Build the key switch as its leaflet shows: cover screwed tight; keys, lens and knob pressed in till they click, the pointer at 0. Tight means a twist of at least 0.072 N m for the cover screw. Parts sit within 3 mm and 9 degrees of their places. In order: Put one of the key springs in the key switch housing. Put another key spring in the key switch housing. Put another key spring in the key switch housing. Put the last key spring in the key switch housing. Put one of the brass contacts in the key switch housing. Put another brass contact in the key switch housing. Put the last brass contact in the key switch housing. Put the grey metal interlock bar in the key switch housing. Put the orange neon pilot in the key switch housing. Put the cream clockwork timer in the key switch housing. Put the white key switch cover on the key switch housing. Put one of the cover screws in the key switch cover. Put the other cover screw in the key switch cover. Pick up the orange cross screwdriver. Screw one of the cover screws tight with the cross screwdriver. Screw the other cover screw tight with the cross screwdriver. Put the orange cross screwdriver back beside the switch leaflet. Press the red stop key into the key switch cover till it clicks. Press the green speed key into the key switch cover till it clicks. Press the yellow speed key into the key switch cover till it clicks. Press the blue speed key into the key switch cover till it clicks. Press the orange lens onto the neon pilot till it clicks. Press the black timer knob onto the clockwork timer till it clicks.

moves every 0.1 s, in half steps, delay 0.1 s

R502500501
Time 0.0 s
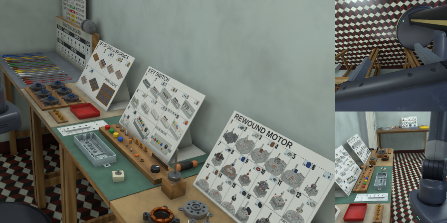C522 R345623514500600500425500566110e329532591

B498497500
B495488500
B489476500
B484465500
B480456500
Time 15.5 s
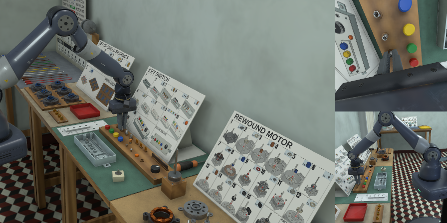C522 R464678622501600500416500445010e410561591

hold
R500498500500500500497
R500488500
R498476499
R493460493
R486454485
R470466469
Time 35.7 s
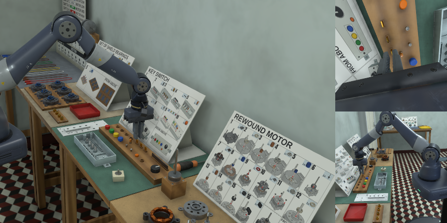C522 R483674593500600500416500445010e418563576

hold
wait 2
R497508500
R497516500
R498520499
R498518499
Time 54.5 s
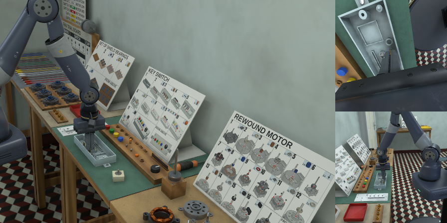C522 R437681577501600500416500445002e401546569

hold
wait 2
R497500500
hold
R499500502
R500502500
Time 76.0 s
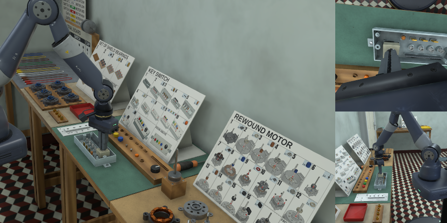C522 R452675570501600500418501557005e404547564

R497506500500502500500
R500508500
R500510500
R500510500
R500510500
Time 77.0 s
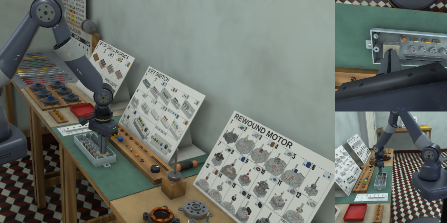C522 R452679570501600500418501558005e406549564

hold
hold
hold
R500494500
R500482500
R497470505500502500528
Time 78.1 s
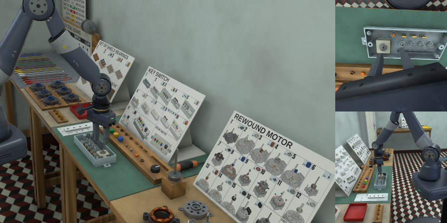C522 R448671577501600499421501562044e399544567

R453498587502514501500
R452500588500514500500
R452500588500516500500
R452500588503516500500
R452498588503514500500
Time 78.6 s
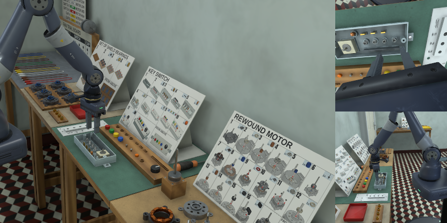C522 R435671601501600499431501572044e392543579

R452498588502514501500
R453502587502516501500
R454508582502514501500
R462522571500512500500
R474540550500510500500
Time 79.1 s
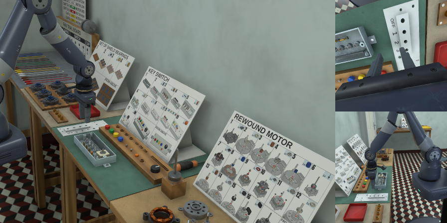C522 R423672625501600500441501581044e386544591

R485544531
R493534513
R497520500
R500508497
hold
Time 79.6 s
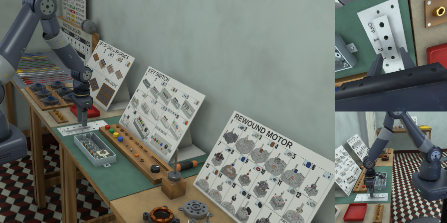C522 R419681633501600499445501584044e388550600

hold
hold
hold
R501500498
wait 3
R500506497
R500514497
R498518499
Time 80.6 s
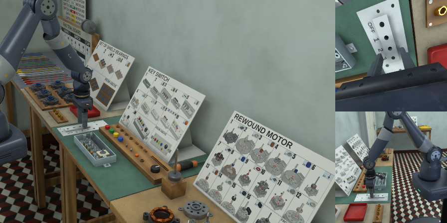C522 R419682633501600500445501583044e389551600

R498518499502500501477
hold
R500502497
hold
hold
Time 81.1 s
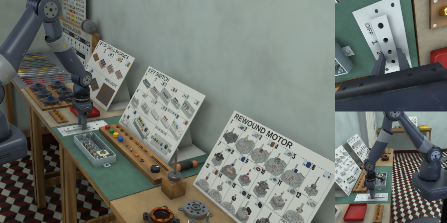C522 R419685633500600500445500583030e391553602

hold
R498498499
R498488499
R501472498
R501448498
R501430496500504500500
R504436483500514500500
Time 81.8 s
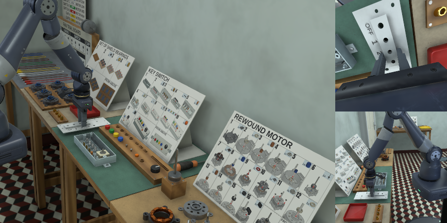C522 R419679633500600500445500583030e388549599

R511456471500526500500
R519478457500540500500
R524492446500548500500
R527498441500552500500
R526500440498556499500
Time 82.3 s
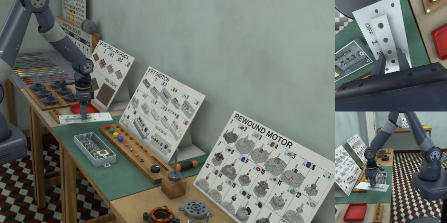C522 R422669624500600501471500596030e385543589

R526498440498556499500
R526498440500556500500
R526498440500556500500
R526500440500556500500
R527500438500556500500
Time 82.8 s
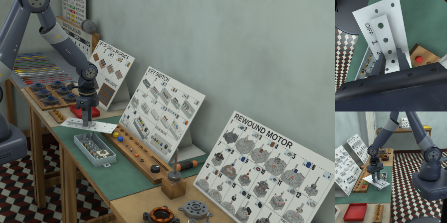C522 R430669607500600500524500597030e388541581

R526498440498554499500
R525498441498554499500
R525500441500554500500
R523502447500548500500
R519506457500540500500
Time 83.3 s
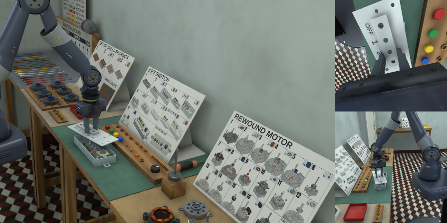C522 R437669591500600500570500571030e392541573

R511514471498526499500
R506518485498512499500
R501512496500504500500
hold
hold
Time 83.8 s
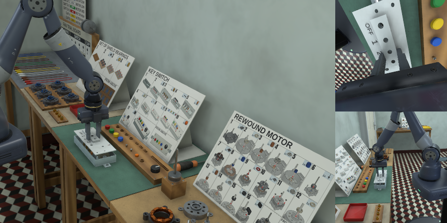C522 R440673584500600500584500555030e396543571

R500498500
hold
hold
hold
R500500500
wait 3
R498500499
R498502499
R500506500
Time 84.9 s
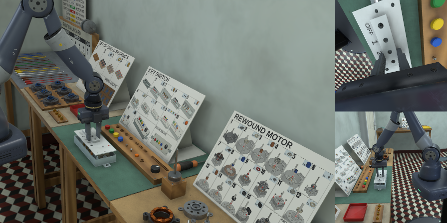C522 R440673584500600500584500555030e396543571

R500508500
R500508500
R498508499
R498508499
R498506499
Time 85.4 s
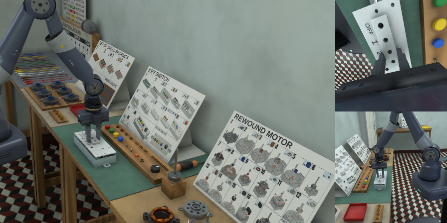C522 R440675584500600500584500555030e398544571

R500506500
R500508500
R500506500
hold
hold
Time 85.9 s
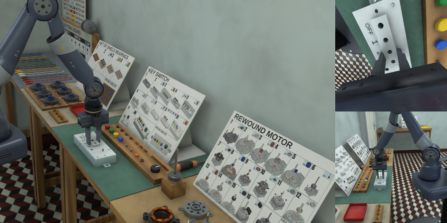C522 R440678584500600500584500555030e400545572

R498500499500500500512
hold
hold
hold
R500498500
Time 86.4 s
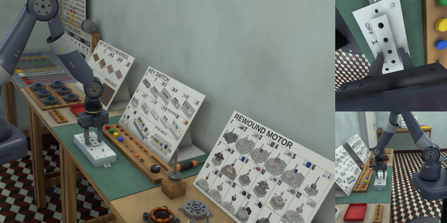C522 R440678584500600500584500555042e400545572

R500488500
R503476500500500500481
R514470500
R530470502
R558480505
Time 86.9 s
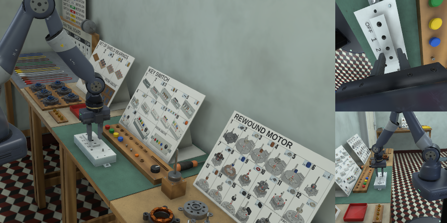C522 R442673584500600500583500555027e397544571

R581492506
R593500507
R595502509
R583508508
R567514506
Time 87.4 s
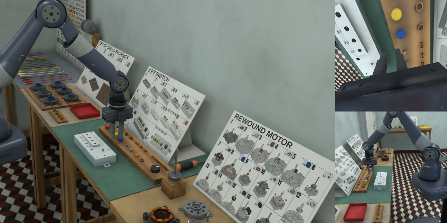C522 R465671586500600500584500555023e407551571

R537518504
R513520502
R503512500
hold
R498500499
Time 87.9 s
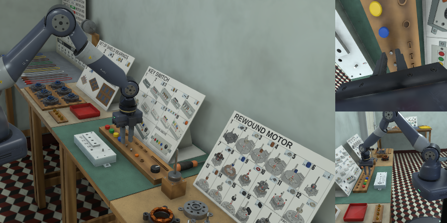C522 R472676587500600500584500555023e414557572

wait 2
R497504500
R497510500
R498514499
R500514500
hold
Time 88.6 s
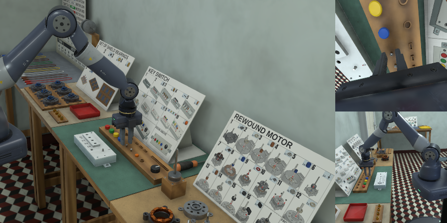C522 R472678587500600500584500555023e415559573

R498502499
R498498499500500500484
hold
hold
hold
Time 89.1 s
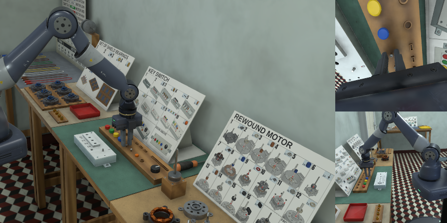C522 R472679587500600500584500555013e415559573

hold
hold
R498498499501500498497
R498488499
R497476500500500500500
R490458503
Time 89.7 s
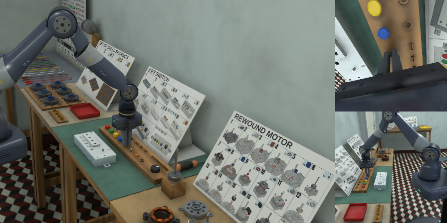C522 R472678587501600500584499555008e415558573

R479446505
R454456514
R432474523
R416488528
R406496531
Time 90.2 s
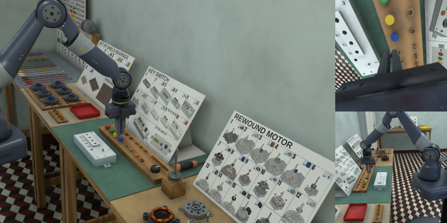C522 R463668590501600500584499555008e405550573

R405498533
R404498535
R408500533
R413502529
R435512522
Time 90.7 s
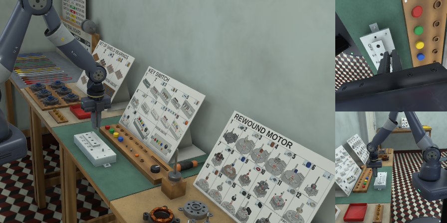C522 R437668600501600500584499555008e391541577

R456522513
R478526507
R492524501
R498514499
hold
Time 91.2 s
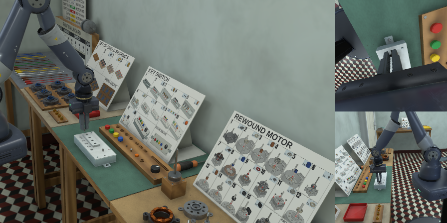C522 R427673603501600500584499555008e389542581

hold
R500500500
R500504500
R500508500
R500508500
R501508498
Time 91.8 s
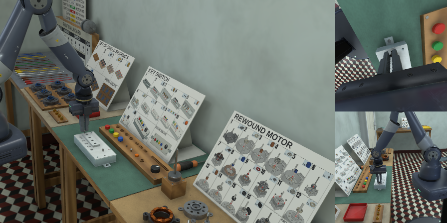C522 R427675603501600500584499555008e391543582

R501508498
R498508499
R498508499
R500508500
hold
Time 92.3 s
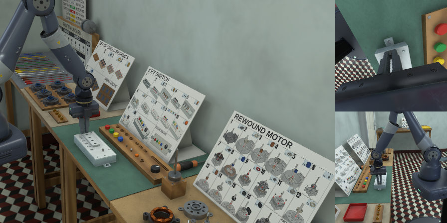C522 R427677603501600500584500555008e392544583

R500500500
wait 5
R500500500500500500509
hold
hold
hold
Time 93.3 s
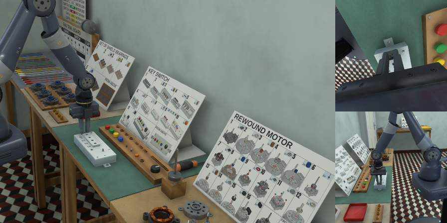C522 R427677604501600500584500555017e393544583

R500496497
R500488497
R502478497500500500506
R516472492
R534472483
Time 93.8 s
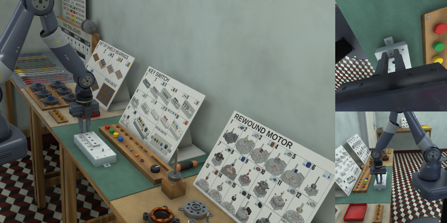C522 R427675603501600500583500555021e391543582

R558482470
R577494461
R589500455
R593500453
R593500453
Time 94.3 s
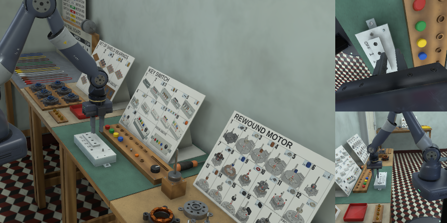C522 R444671595500600500584500555023e397545576

R593500453
R590500453
R589500455
R576506463
R558514470
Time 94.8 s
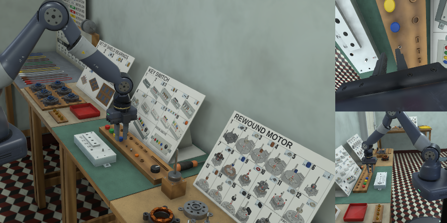C522 R469671582500600500584500555023e410553569

R533520482
R513520492
R504512498
hold
hold
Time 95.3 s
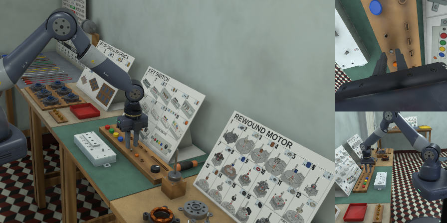C522 R478676577500600500584500555023e417560568

hold
hold
hold
R497498500
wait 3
R498506499
R498512499
R498514499
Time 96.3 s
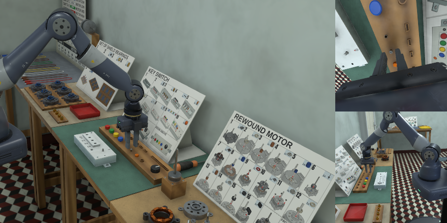C522 R478676577500600500584500555023e417560568

R498512499
hold
hold
R498500499500500500483
hold
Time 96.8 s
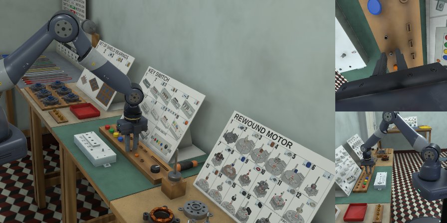C522 R478679577500600500584500555023e418561568

R500498500
hold
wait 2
R498498499
R498488499
R497474498
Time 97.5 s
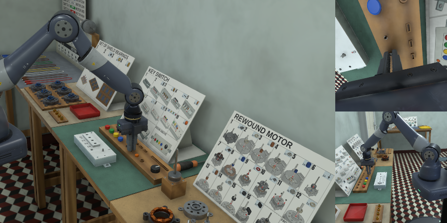C522 R478679577500600500584500555008e418561568

R490454493
R477442484
R453454469
R434476455
R423490445
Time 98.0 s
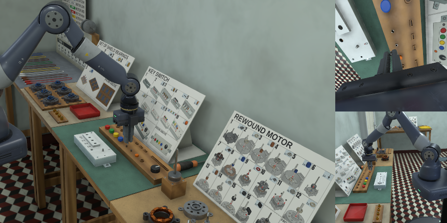C522 R473668574501600500584500555008e410553565

R422498444
R438512456
R458524470
R477528484
R491526496
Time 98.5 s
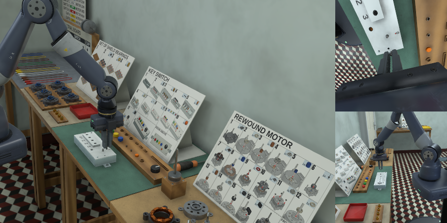C522 R455670561501600500584500555008e402545559

R497516500
R500504500
hold
hold
hold
R500504500
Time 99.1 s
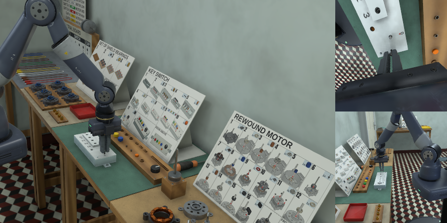C522 R454674561500600500584500555008e404547559

R500506500
R500508500
R499508502
R499508502
R498508499
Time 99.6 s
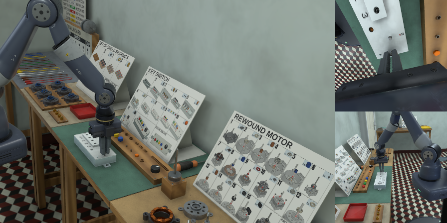C522 R454676561500600500584500555008e405548559

R498508499
R500508500
hold
hold
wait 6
R498500499500500500509
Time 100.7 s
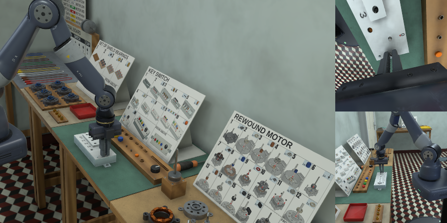C522 R455678561500600500584500555008e407549559

hold
hold
hold
R499492502
R499478502
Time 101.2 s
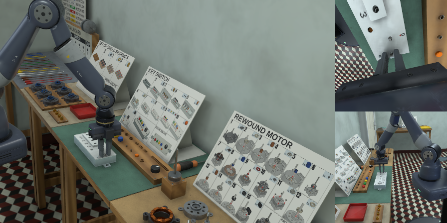C522 R454678561500600500584500555017e407549559

R503460500500502500500
R508444499502506501500
R528446495502518501500
R555466492504536501500
R579486490506550502500
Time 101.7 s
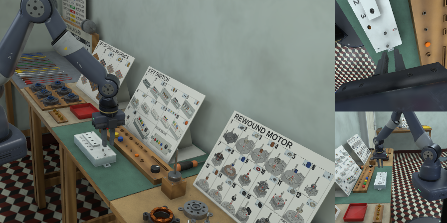C522 R459666560500600501589500546017e401545558

R593498487506558502500
R600502488509564501539
R601504486516564499500
R605504487520566497500
R608502486523570495500
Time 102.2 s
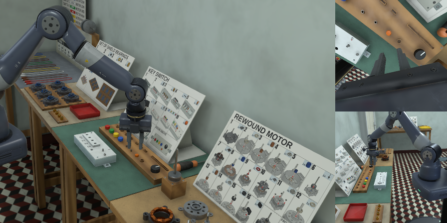C522 R485666557502599511599499490035e414556554

R611502489524574490500
R613502493523578485500
R613500500527574480500
R603500510530558472500
R590500518530542465500
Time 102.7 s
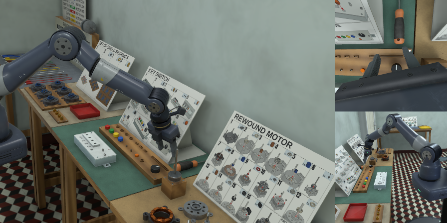C522 R516666555527593526570500429056e426571548

R570498526528528464500
R550508523523520467500
R530528516515512476500
R515540510508506486500
R505536503
